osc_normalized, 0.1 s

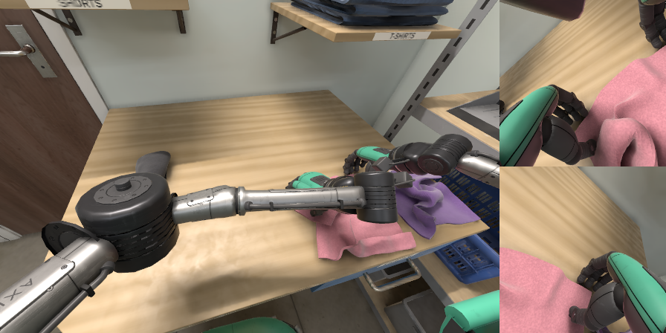R 450 -407 817, 3 -1 -100, 100 4 3, 39, tips 14 20 124, 21 73 125, 4 74 125, -13 73 122, -27 75 109. L 392 -236 817, 3 0 -100, -99 -15 -3, 38, tips 15 -21 124, 21 -74 126, 4 -74 125, -13 -74 122, -28 -76 109. Base. Head -12 36. Camera 168 -17 1232, 66 -17 -73, -20 -98 4

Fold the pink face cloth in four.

[0.000, 0.000, 0.000, 0.000, 0.000, 0.000, 0.29, -0.006, -0.025, 0.006, 0.006, 0.012, 0.000, 0.006, 0.012, 0.000, 0.000, 0.014, 0.000, 0.000, 0.014, 0.000, 0.000, 0.000, 0.000, 0.000, 0.000, 0.000, 0.53, 0.000, -0.038, -0.006, 0.000, 0.015, 0.000, 0.000, 0.014, 0.000, 0.000, 0.000, 0.000, 0.000, 0.000, 0.000, 0.000, 0.000, 0.000, 0.000, 0.000]
